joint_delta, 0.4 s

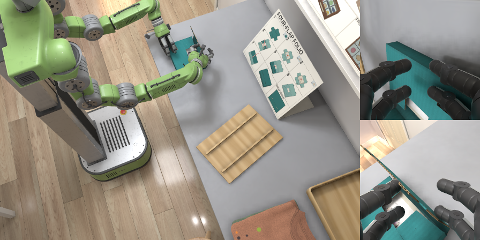R joints 6 1 41 61 77 -87 66, 647 -70 118, 49 70 -52, 73 -66 -19, 41, tips 19 -29 147, 18 28 147, -18 26 146, -18 -28 147. L joints 2 -14 58 51 82 -111 -49, 514 35 53, 9 -72 -69, -5 69 -72, 20, tips 18 18 146, 18 -18 147, -18 -18 146, -18 18 147. Torso joints 702. Base. Camera 263 -984 1538, 9 40 -91, 93 -37 -7

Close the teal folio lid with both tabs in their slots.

R521541488452497536558499t500501500i500500500m500502500r500500500 L503507490488507500495501t500500500i500500499m500500500r500522503 B500500500
